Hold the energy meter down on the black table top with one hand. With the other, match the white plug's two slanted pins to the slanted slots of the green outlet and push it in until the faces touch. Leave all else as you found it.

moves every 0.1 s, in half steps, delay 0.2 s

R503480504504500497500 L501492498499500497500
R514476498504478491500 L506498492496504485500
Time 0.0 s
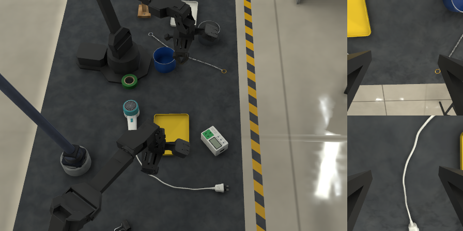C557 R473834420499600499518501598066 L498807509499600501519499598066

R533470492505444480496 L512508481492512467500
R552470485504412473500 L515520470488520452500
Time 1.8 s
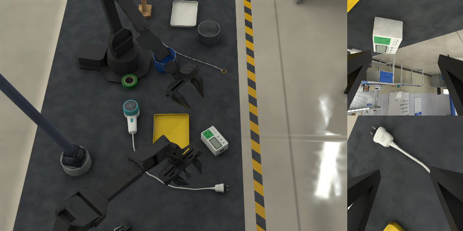C557 R505842412544590500426536444049 L511838480555568451571493570066

R562496493450410475500 L521534444479524497500
R571494497448410474500 L521538444488522496500
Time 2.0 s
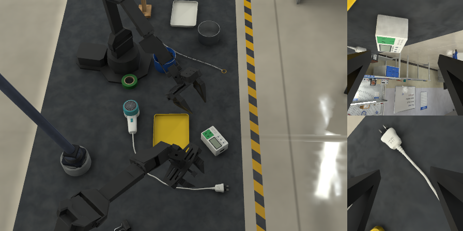C557 R509843411549587500447530421046 L513841476553563443575495566066

R574514503458428477500 L527536446494514499500
R576536509472456484500 L528534452499508502500
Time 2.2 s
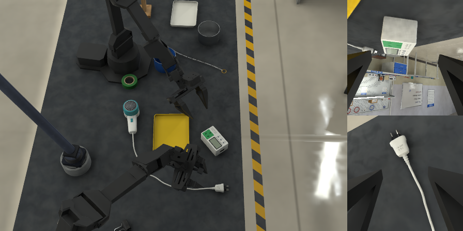C557 R513844410554584501472519406045 L514846472549560437580498560066

R562538510487480489500 L525524463499504502500
R541520507
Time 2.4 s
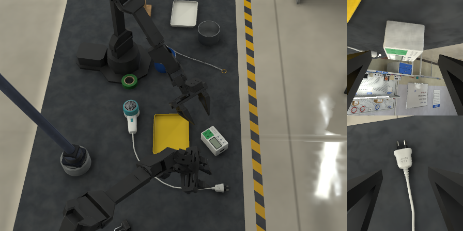C557 R519847410557582502494507400045 L515850468546560435582499557066

L511496483
hold
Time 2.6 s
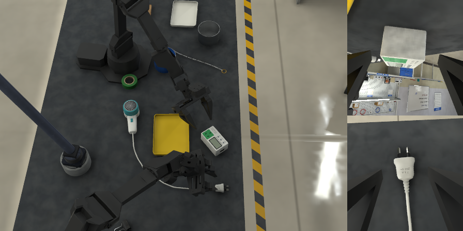C557 R523852410558581501498502400045 L517853466545562435582500557066

R510478507503498495497
R508496506502498496500 L512492481498504495500
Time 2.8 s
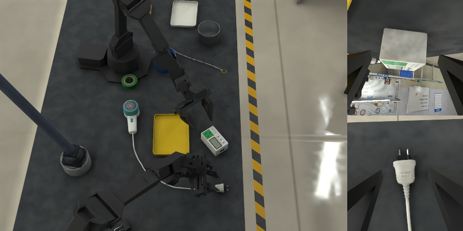C557 R524853410558581501499502400045 L517853466544562435583500556066

R504520504500496496500 L520502469503506490500
R505534503499496497500 L523506462504508488500
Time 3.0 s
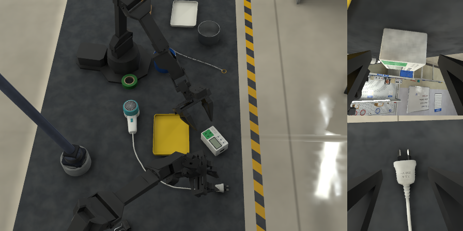C557 R524853411558581501499502400042 L517854466544562435583500556066

R504538502 L523508462
R504534502501496498500 L521508466
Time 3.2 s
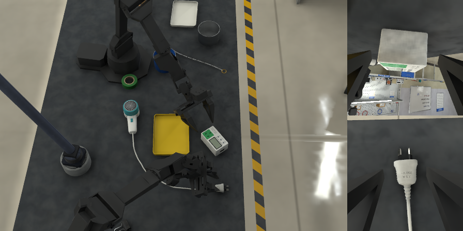C557 R524856411559581501500502400042 L519855464544562435584497555066

R505526503501498498468 L522508469496500498482
R506516501 L518504473
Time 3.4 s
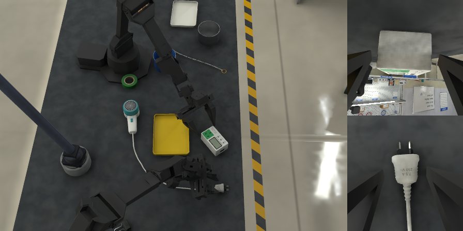C557 R524859411558581501501501400042 L519856462544562435585495553066

R507506499 L514496476
L511494483
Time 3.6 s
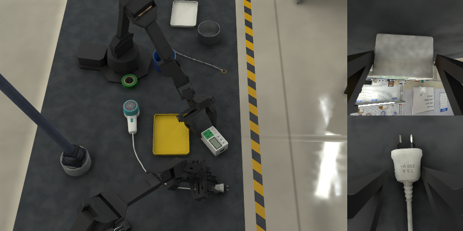C557 R524863411559581502502501400029 L521858460544562436584495553056

hold
hold
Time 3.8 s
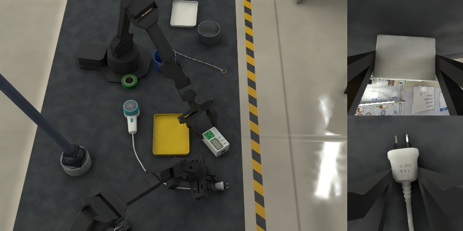C557 R524863412559581502502501400023 L522858459544562435584495553055

L504494491497500496490
hold
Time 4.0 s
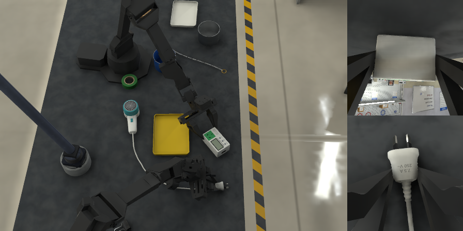C557 R524863412559581502502501400023 L522858459545562435584495553055

hold
hold
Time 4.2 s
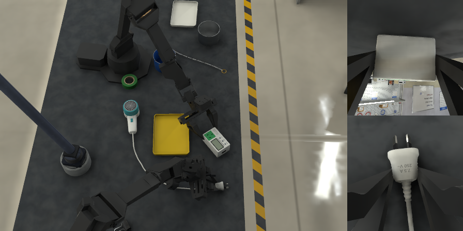C557 R524863412559581502502501400023 L522858458545561435584495554055

hold
hold
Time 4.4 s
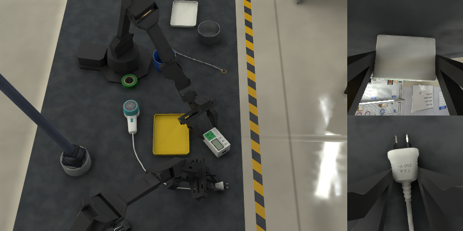C557 R524863412559581502502501400023 L522858458545561435584495554055

R496450500504500497500 L498496495498494499500
R483400512511502496500 L496498496498486499500
R474370525530516497500 L496492494497480496500
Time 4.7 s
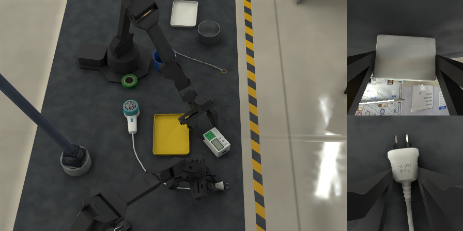C557 R524863412559581502502501400023 L522858458545561435584495554055

R474354543557532497500 L501486489497476496500
R475374555575548501500 L502482487496474498500
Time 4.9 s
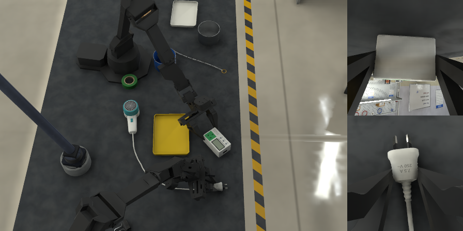C557 R522860411558582502501502400023 L523858458549560437582495557055

R480402555581554507500 L504482488496472500500
R486418551583556512500 L497496496498480504500
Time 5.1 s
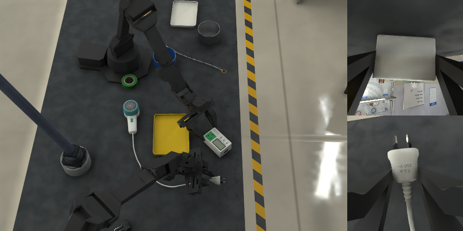C557 R520851415558581509490518402023 L522858458553560440578493562055

R489420550585556513500 L491510505502488505500
R490420553586556516500 L490514506502494505500
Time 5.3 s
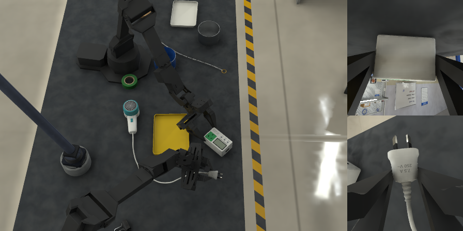C557 R518848419557580516473537411023 L522858457557560444573493567055

R490420553585556517500
R488420552585556522500
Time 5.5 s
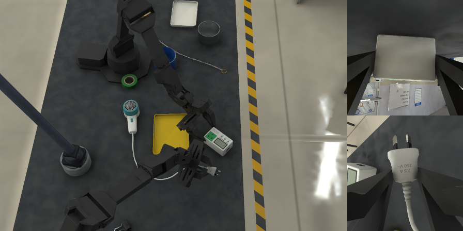C557 R517846422556579524456553428023 L522858458559561446570495571055

R486420551584554524500
R486420551582554527500
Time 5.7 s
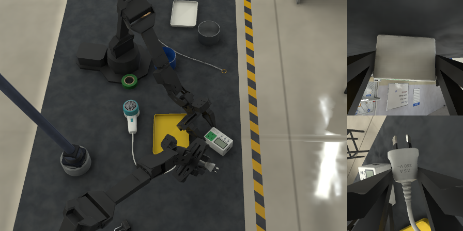C557 R516844426556577532441564450023 L522859458559561446570495571055

R486418551582552529500
R486418551582552532500
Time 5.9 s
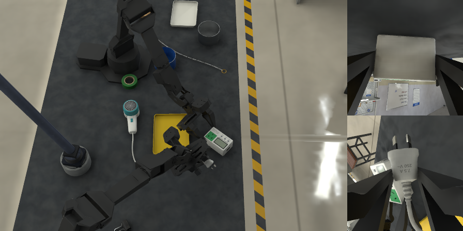C557 R515842430555574539429566476023 L522859458559561446570495571055

R486416551582550532500
R486418551582550536500
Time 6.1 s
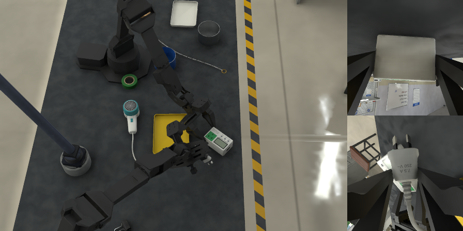C557 R514840433554571545420560502023 L522859458559561446570495571055

R488420552582548538500
R493432555580548542500
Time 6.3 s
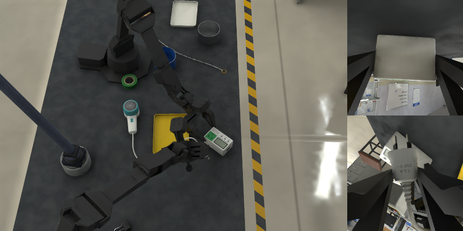C557 R513838437554566552416548527023 L522859458559561446570495571055

R501448561575546542500
R523466571560534532500
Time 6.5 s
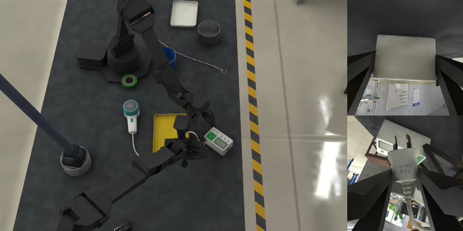C557 R512836441554562557417529547023 L522859458559561446570495571055

R542490577539522521500
R551500568522510509500
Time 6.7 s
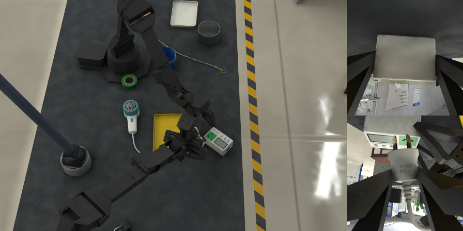C557 R512833445555556562422507563023 L522859458559561446570495571055

R549502551
R535494533
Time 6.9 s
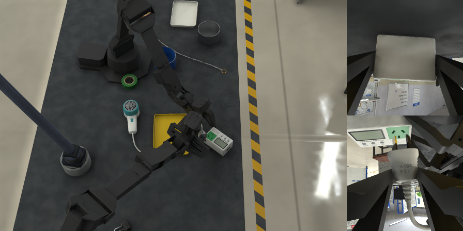C557 R515835451555554564426496567023 L522859458559561446570495571055

hold
hold
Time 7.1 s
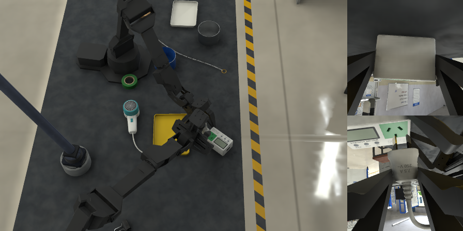C557 R518837454555554564426494567023 L522859458559561446570495571055

hold
hold
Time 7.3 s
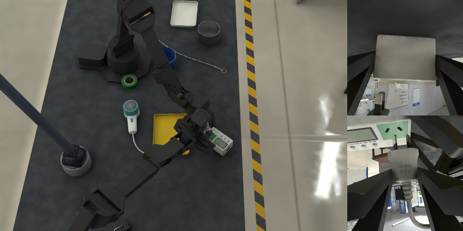C557 R520839456554554565426494567023 L522858458559561446570495571055

R513474502504502496500
R518476500505502494500
R522478500504502491500
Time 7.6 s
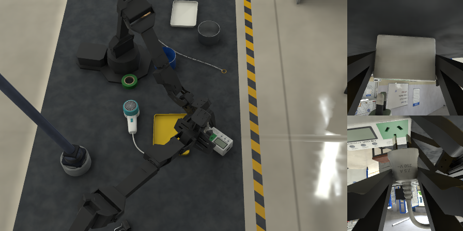C557 R520839456554553565426494567023 L522859458559561446570495571055

R523476498
R521474499
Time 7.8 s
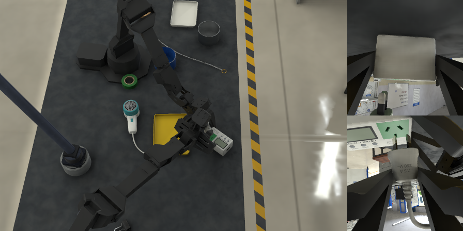C557 R520839456555553564426494567023 L522859458559561446570495571055

hold
R511468501505500494500
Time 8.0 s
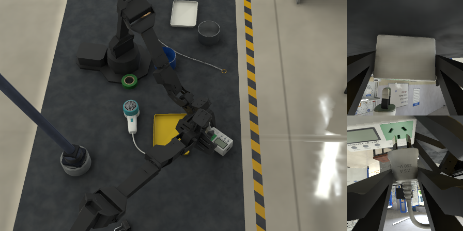C557 R521840456556553564427495568023 L522859458559561446570495571055

hold
hold
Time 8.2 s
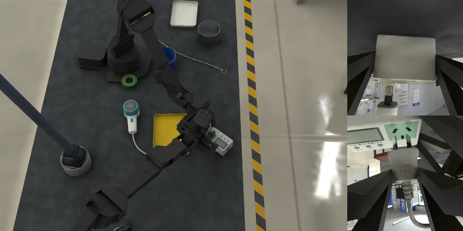C557 R522840456556553564427495568023 L522859458559561446570495571055

hold
R505474503506500496500
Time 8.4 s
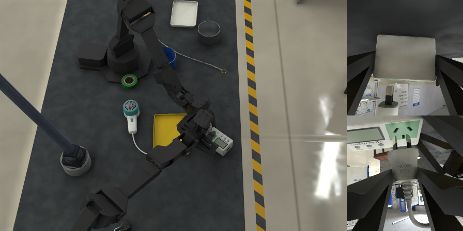C557 R522840456556552564426496568023 L522859458559561446570495571055

R504478504
R505484503505500498500
R506492501
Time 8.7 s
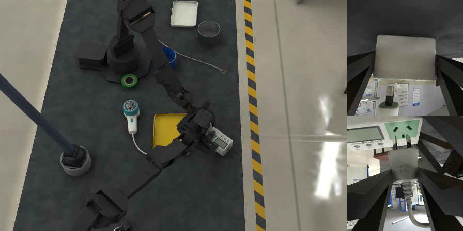C557 R522840456556552564426496567023 L522859458559561446570495571055

R506490501
hold
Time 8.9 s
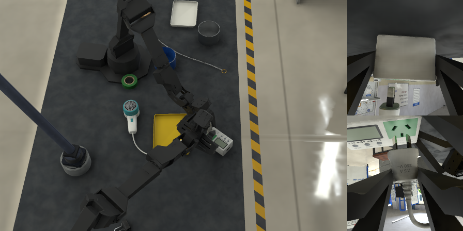C557 R522840456556552565426495567023 L522859458559561446570495571055

hold
hold
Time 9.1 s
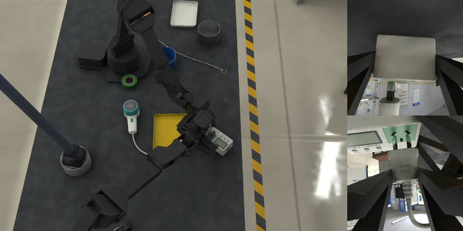C557 R522841456555552565426495567023 L522859458559561446570495571055

R506478501
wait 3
R504478500502500496500
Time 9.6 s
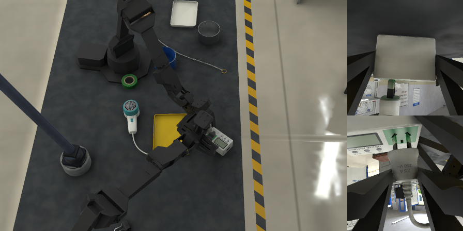C557 R522842456555552565426495567023 L522859458559561446570495571055

hold
R504480500501500498500
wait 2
R506474501
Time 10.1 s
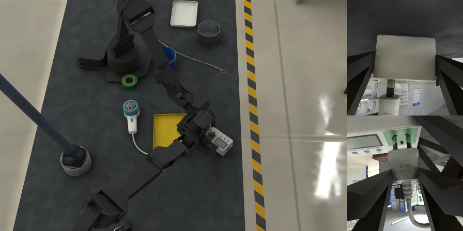C557 R522842456555553565426495567023 L522859458559561446570495571055

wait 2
R505486498
R504498497500502500500
R501516494497502501500
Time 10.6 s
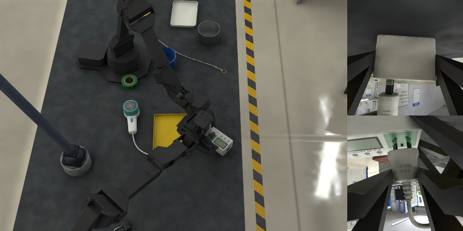C557 R522842456555553564426495567023 L522859458559561446570495571055

R500532491494500504500
R498542490493500505500
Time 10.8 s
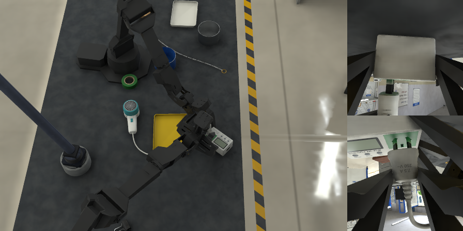C557 R522843456555553565426495567023 L522859458559561446570495571055

R497550487492500507500
R495566484490500511500
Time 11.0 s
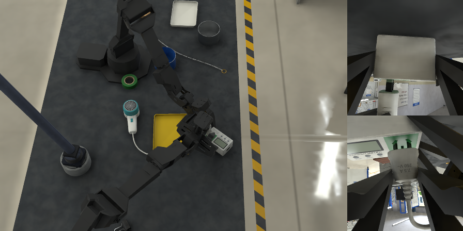C557 R522843456555553564426495567023 L522859458559561446570495571055

R489592477484500514500
R484616470480500519500
